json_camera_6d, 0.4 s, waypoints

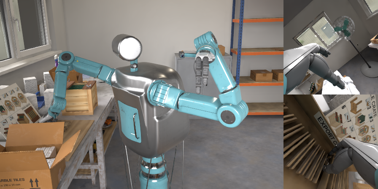R -546 217 1629, 8 83 56, -99 -1 16, 27, tips 15 18 125, 15 76 126, 7 44 74. L 182 -27 865, -12 96 -23, 13 25 96, 96, tips 15 12 123, 21 -106 124, 4 -106 125. Base. Camera 666, -3 -96 -27
{"right": {"position": [-0.546, 0.217, 1.629], "rotation": [-0.142, 0.563, -0.814, -0.987, -0.015, 0.162], "gripper": 0.027, "thumb": [0.015, 0.018, 0.125], "index": [0.015, 0.076, 0.126], "middle": [0.007, 0.044, 0.074]}, "left": {"position": [0.182, -0.027, 0.865], "rotation": [-0.984, -0.088, 0.157, 0.131, 0.248, 0.960], "gripper": 0.096, "thumb": [0.015, 0.012, 0.123], "index": [0.021, -0.106, 0.124], "middle": [0.004, -0.106, 0.125]}, "base": [0.000, 0.000, 0.000]}

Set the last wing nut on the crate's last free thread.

{"right": {"position": [-0.546, 0.219, 1.631], "rotation": [-0.143, 0.562, -0.815, -0.987, -0.014, 0.163], "gripper": 0.019, "thumb": [0.015, 0.026, 0.125], "index": [0.015, 0.075, 0.126], "middle": [0.007, 0.044, 0.074]}, "left": {"position": [0.181, -0.027, 0.865], "rotation": [-0.984, -0.087, 0.157, 0.132, 0.246, 0.960], "gripper": 0.096, "thumb": [0.015, 0.012, 0.123], "index": [0.021, -0.106, 0.124], "middle": [0.004, -0.106, 0.125]}, "base": [0.000, 0.000, 0.000]}
